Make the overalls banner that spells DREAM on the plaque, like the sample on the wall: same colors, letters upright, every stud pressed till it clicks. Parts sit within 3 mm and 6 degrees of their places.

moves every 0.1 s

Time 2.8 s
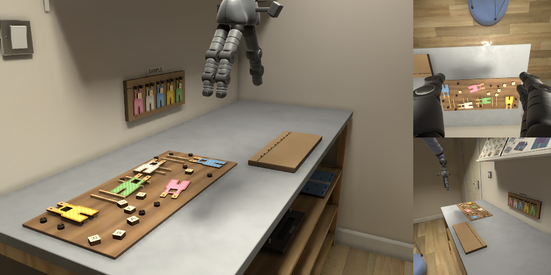C516 R516530446500600500445500417152t500408677i515590678m485590678e601407505

R500499498
B504503501
B513510505
B522519508
R496501498 B528524510
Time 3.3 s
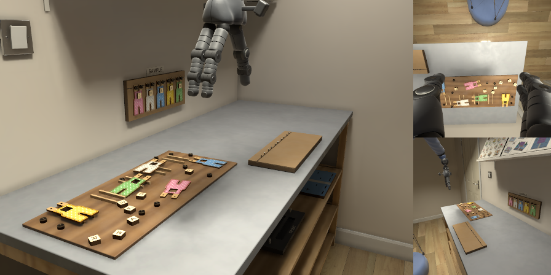C516 R509529443499600499446499416152t500408677i515590678m485590678e591407503

B528523510
B522517508
B510508504
hold
hold
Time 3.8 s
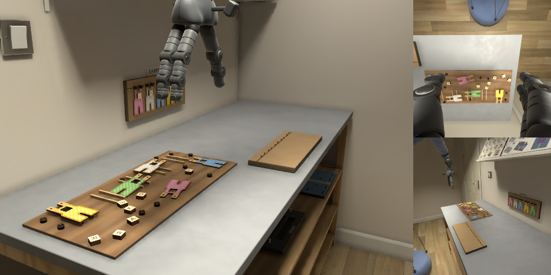C516 R496529439499600500448499415152t500408677i515590678m485590678e578407502

hold
hold
hold
hold
hold
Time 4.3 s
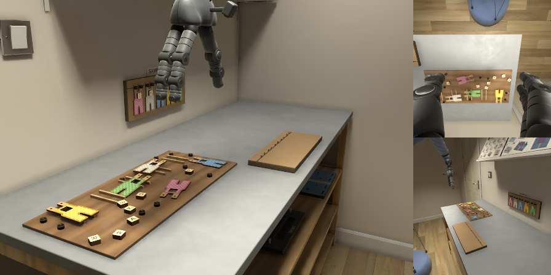C516 R494530439500600500448500415152t500408677i515590678m485590678e577407501

hold
R501499498
hold
hold
hold
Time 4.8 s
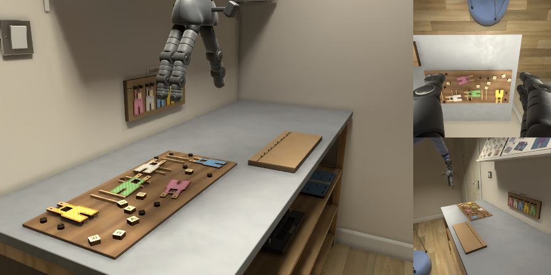C516 R495530439500600500448499415152t500408677i515590678m485590678e577407501

hold
R501498499
hold
hold
hold
R501504506t500508500i500492500m500492500
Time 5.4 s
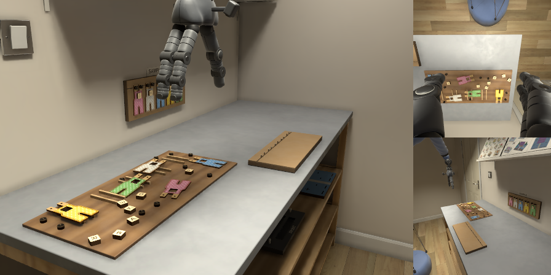C516 R495530439500600499448499415152t500408677i515590678m485590678e577407501

R501509514t500512500i500488500m500488500
R501515523t500511500i500489500m500489500
R502519529t500509499i500490499m500490499
R502520531t500507500i500489500m500489500e510514514
R502519530500499500500t500506500i500489500m500489500e509512512
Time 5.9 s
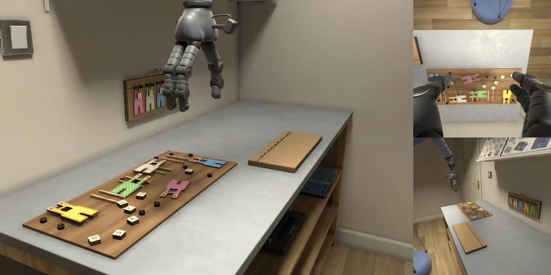C516 R495538452500600499448499415125t500424677i515572678m485572678e581413507

R502520531t500506500i500488500m500488500e509514512
R502520531t500507500i500489500m500489500
R502520531t500507500i500489500m500489500
R501519531501499501500t500508500i500488500m500488500
R502520531t500509500i500488500m500488500
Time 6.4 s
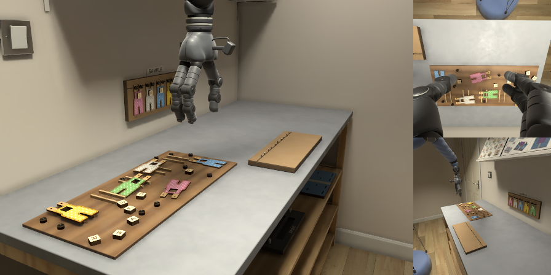C516 R496550470500600499449499414098t500435677i515555678m485555678e587421514

R502519531t500509500i500488495m500488495e507513509
R501519530t500509500i500488489m500488489e505512507
R501519530501499500500t500509500i500487483m500487483e504514507
R502520531t500509499i500494489m500494489e505516508
R502520532t500511492i500497493m500497493e509524512
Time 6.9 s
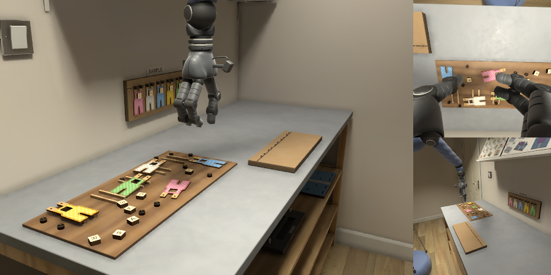C516 R497562487500600499450500413064t500449677i515535663m485535663e590427518

R501519531t500512487i500499497m500499497e511529514
R502520531t500512483e508526511
R502519531501499501500t500511494i500495498m500495498e505518507
R501519530t500499501i500499500m500499500
R502520531t500500498
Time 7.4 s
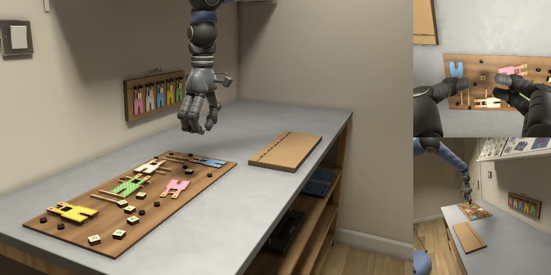C516 R497572503500600500451500413044t500466662i515532659m485532659e594438523

R502520531500500500500t500502498i500497499m500497499
R501519532500499500500t500511495i500492497m500492497e503526506
R501519531t500500498i500502500m500502500e503528506
R502520531
R502519531i500506502m500506502
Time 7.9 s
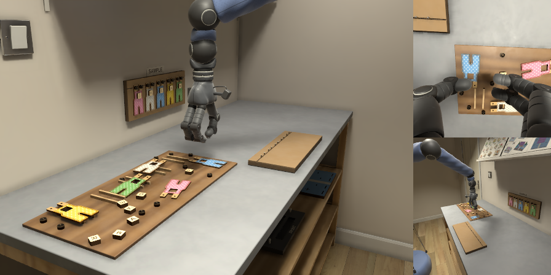C516 R498584523500600499452499412042t500467659i515531659m485531659e596449526

R502520530
R501520528
R501518519
R501513509
R501506502
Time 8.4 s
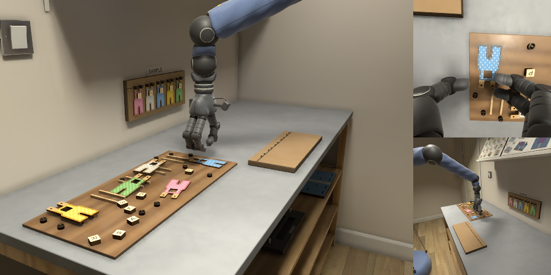C516 R498595536500600499452499412046t500465659i515533660m485533660e595456526

hold
R500498499
hold
hold
R499500498
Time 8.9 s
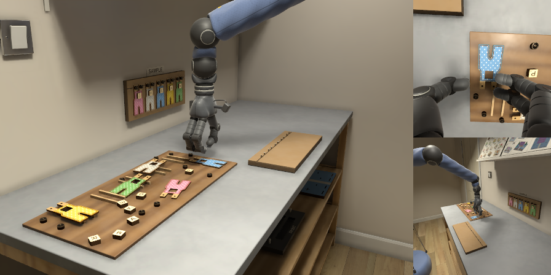C516 R499596536500600500452500412046t500465659i515533660m485533660e595457526

R497501497
R497502497501499500500
R497502497
R497502496
R497502497
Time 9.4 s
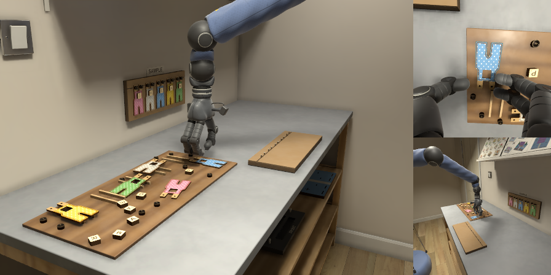C516 R497598535500600500453500412046t500465659i515533660m485533660e593458525

R497503497
R497503497
R497503497
R498503497
R498503497
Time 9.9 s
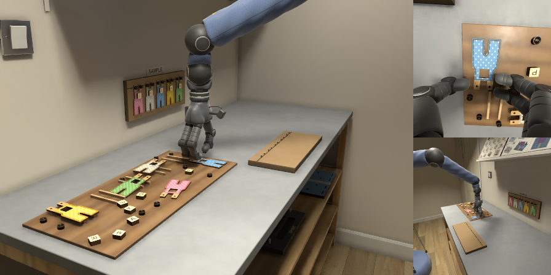C516 R495601534500600500453500412046t500465659i515533660m485533660e591460524

R498503497500499501500e494503497
R498503498e494503497
R499503498e496507498
R500504498e496509498
R500504499
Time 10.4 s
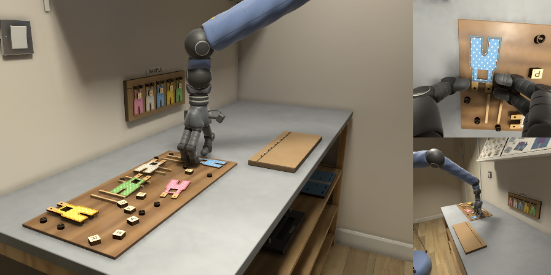C516 R494603534499600500453500411046t500465659i515533660m485533660e589461523

R500502499
R501503498
hold
R500500499
R500500499
R501501498
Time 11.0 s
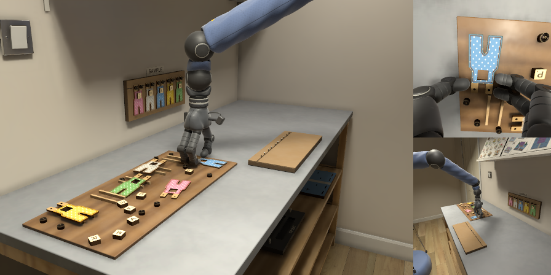C516 R494605534499600500453500411046t500465659i515533660m485533660e589462523

hold
R500498499
hold
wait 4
Rt500504500i500495500m500495500
hold
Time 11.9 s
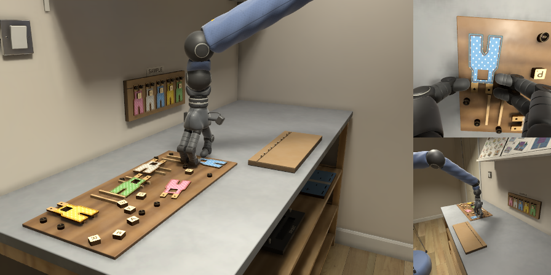C516 R494605534499600500453500411045t500466658i515533660m485533660e589462523

Rt500504500
Rt500505500i500495500m500495500
Rt500501500i500499500m500500501
R500499498t500502499i500499499m500499499
Ri500499499m500499499
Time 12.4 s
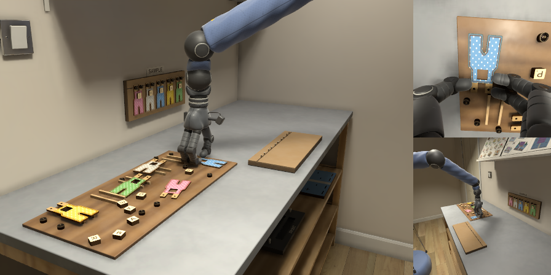C516 R494605534499600500453500412037t500469659i515528660m485528660e589462523

Rt500503498i500497499m500497499
Rt500503499
Ri500498500m500498500
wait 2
R501492499
R502484500
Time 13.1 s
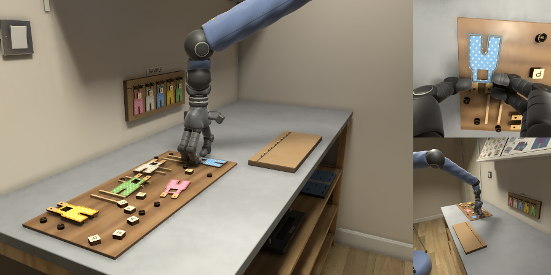C516 R494604534499600500453500411036t500469658i515528660m485528660e589462523

R509473504
R519466511t500504498i500497499m500497499
R537473523e533484514
R551487532e542495517
R557496536e551508519
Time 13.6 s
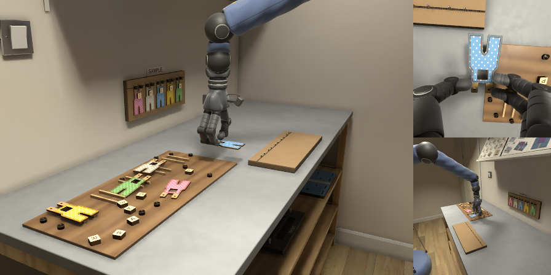C516 R512592545499600501454500411036t500470658i515528660m485528660e606454530

R558499537e552511517
R558499537e550507514
R557498536e544503510
R555498535e543507508
R554499534e545513507
